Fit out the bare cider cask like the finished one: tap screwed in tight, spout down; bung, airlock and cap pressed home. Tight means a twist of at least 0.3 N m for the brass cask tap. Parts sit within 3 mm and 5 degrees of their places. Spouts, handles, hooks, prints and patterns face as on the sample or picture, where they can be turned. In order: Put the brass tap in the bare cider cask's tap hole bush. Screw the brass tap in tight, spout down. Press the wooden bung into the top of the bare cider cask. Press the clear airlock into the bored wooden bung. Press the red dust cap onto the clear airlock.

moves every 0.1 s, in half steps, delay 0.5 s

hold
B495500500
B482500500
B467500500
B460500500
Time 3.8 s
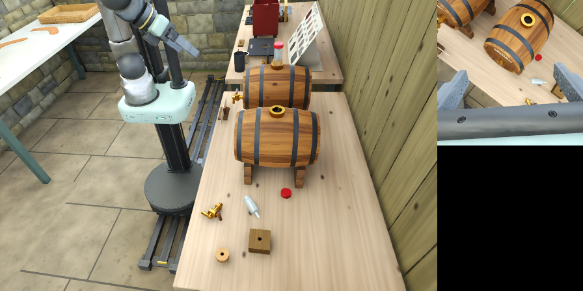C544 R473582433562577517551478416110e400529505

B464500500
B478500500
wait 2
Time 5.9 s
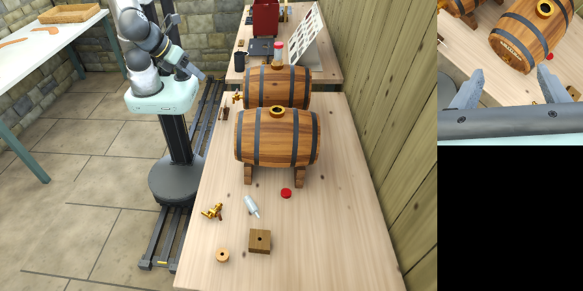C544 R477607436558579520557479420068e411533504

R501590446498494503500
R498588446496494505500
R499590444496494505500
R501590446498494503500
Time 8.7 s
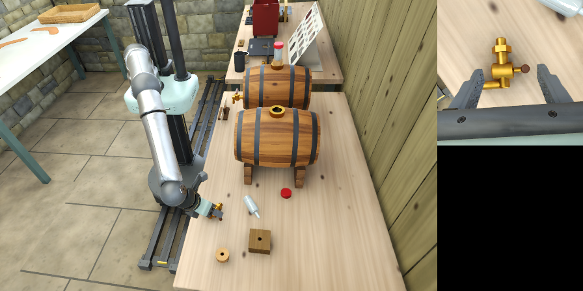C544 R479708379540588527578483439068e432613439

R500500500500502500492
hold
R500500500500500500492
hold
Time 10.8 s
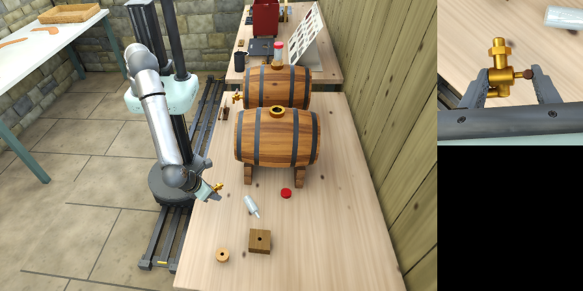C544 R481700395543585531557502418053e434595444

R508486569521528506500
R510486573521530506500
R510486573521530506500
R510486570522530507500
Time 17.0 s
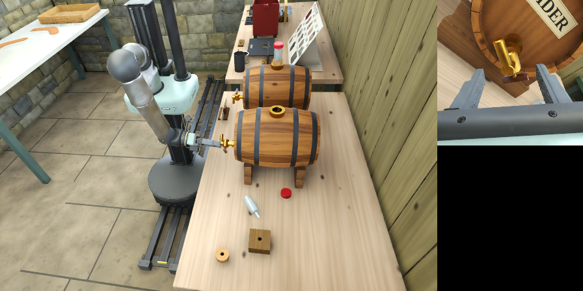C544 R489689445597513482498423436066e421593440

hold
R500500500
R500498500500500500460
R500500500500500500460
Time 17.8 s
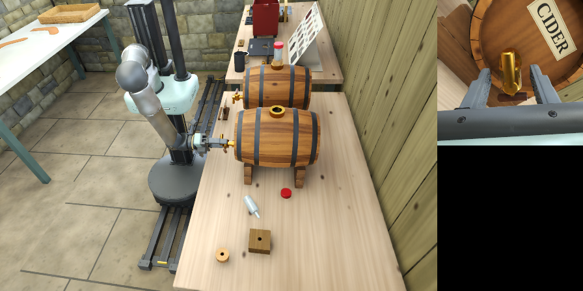C544 R495688446599500484492413451050e424600439

R497500500
R494500501
R489500502
R486500502507500500500
R486500502540500493500e484502495
R497500500576500485500
R502500501592500484500
R500498500595500484500
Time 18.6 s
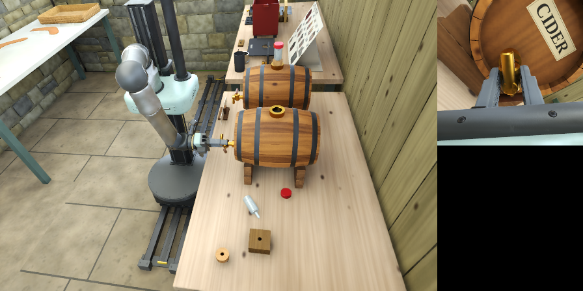C544 R495688446599500484492413451025e424600439

R500498500595500484500
R500500500595498484500e463510492
R499500502595500484500
R500498500595500484500
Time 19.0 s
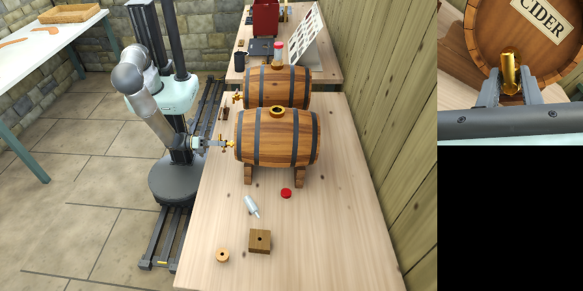C544 R494688446599500484487440421025e420601438

R498498499598500484500
R500500500598500484500e464512495
R500500500595500484500
R500498500595500484500
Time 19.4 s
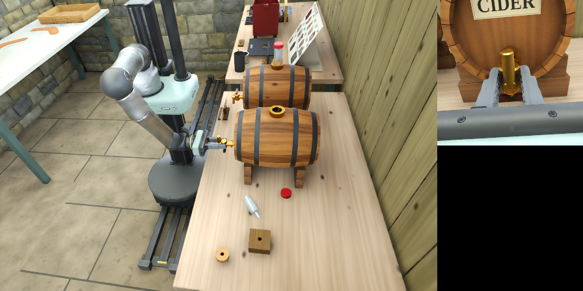C544 R494688446599500484484508402025e411603436

R498500499595500484500
R500500500588500486500e473514500
R502498501554500491500
R503498502520500497500
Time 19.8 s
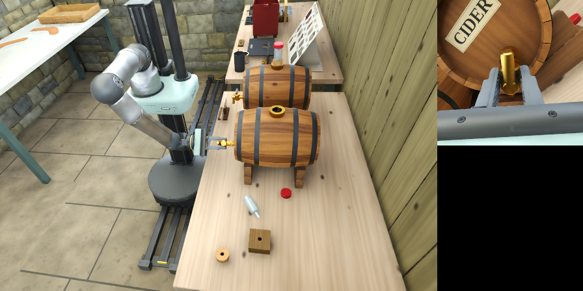C544 R494688446599500484489574433025e402607434

R504500501
R506500499
R506500499
R506498499
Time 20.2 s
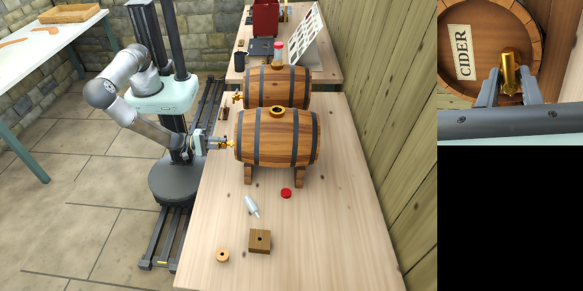C544 R494688446599500484499600493025e395610434

R507498498
R508498499
R507500500
hold
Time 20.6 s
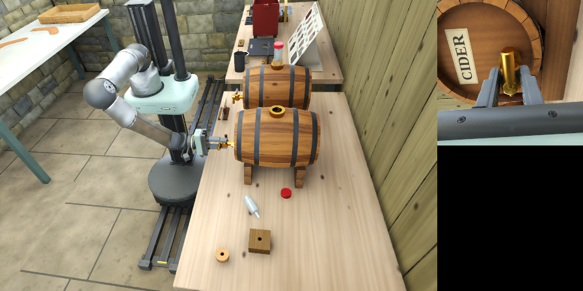C544 R495688446599500484499600497025e395611434

hold
R507500500544500491500
R507500500581500486521
R507500500558500489500
R503500500
R498500499504500498500
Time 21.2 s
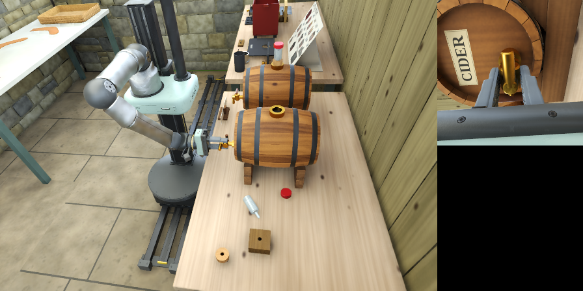C544 R495688446599501484499600497025e395611434

R496500499
R486500502
R472500504
R457500507498498503500
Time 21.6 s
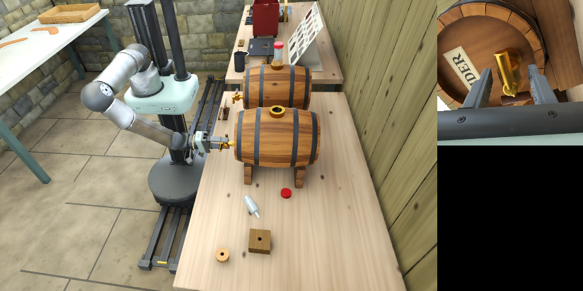C544 R496688446599500484505594534046e392614434

R447500510494496505460
R454500505487492510460e488456509
R470498500482486517463e504440511
R484494491477484520500e513432512
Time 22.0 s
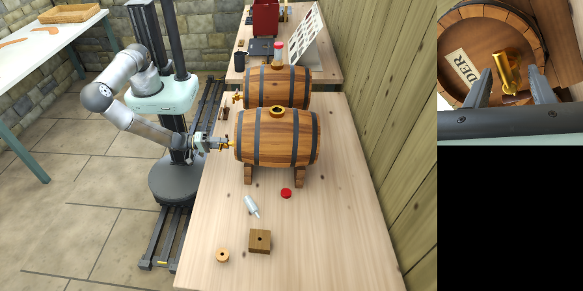C544 R495688446599500484506593536046e390614434

R492490484477484520500
R499490482477482520500
R502490481480484520500
R503492482482486517500
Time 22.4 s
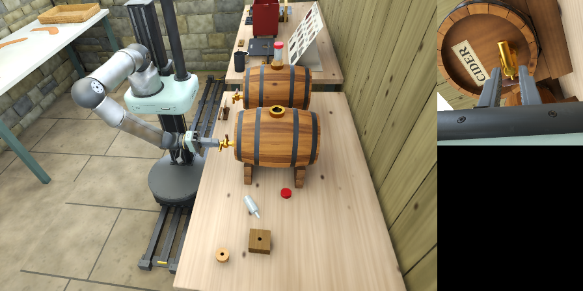C544 R485688447599503487501595531006e385608435

R505494486485488514500
R503496490490492510500
R502496494494496505500
R500498497496498502500
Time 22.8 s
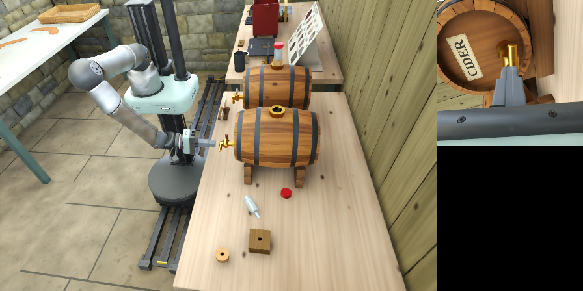C544 R483686445598517498483598513000e389593438

R500500500
hold
hold
R514496501
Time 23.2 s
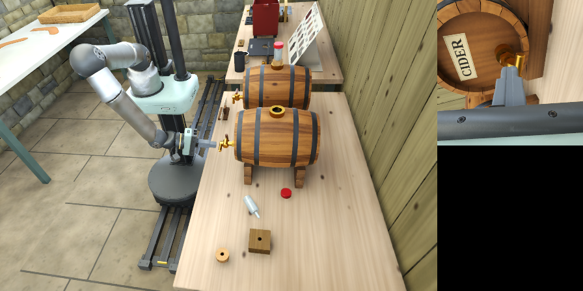C544 R483685441596528504472596500000e394584442

R529492502
R530498497
R522510491
R511536488
R504558495502500501500
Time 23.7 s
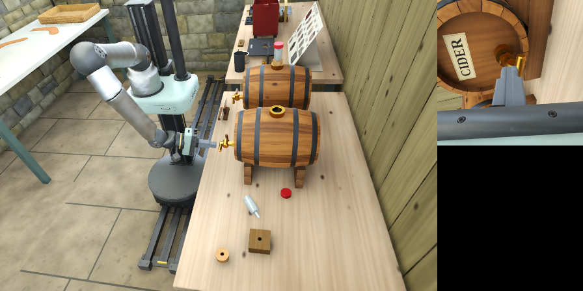C544 R483685441596529505471596498000e394584442

R504562518
R508550546
R510520563
R511488566502502501500
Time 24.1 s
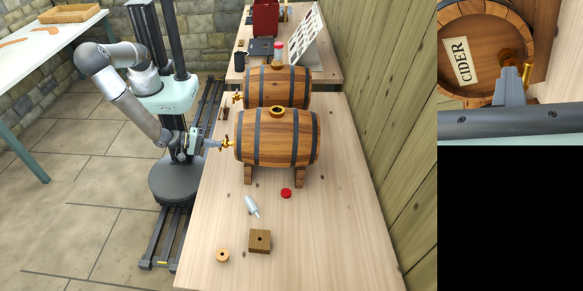C544 R489685440596529505471596498000e397585441

R509456552
R505436529
R501432496
R497440465501500498500e488438529
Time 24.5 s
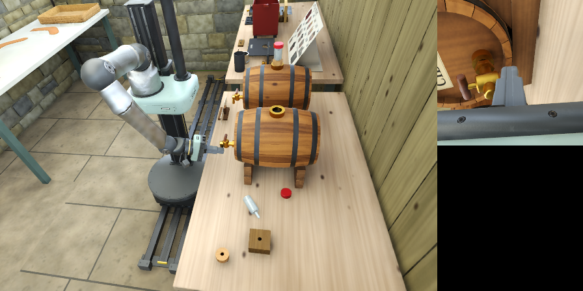C544 R490697444596529505471596499000e399596437

R492466441
R492496431
R491530438503500500500
R493556457
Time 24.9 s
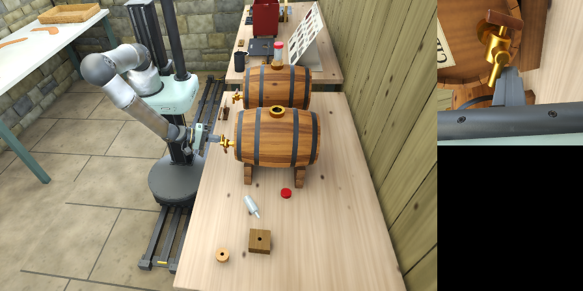C544 R492689455595530504470595500000e400590439

R498568489
R503566520
R508548549
R512520567502502501500
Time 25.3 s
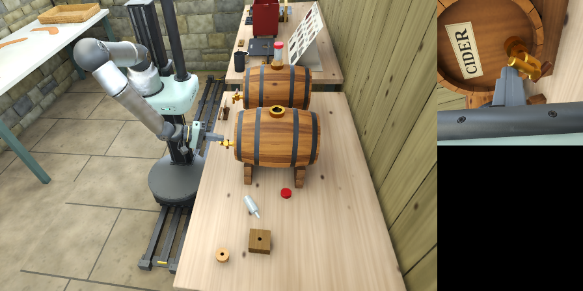C544 R491681444596529505471596500000e397582443

R512484567
R509456554
R506436525
R502430494
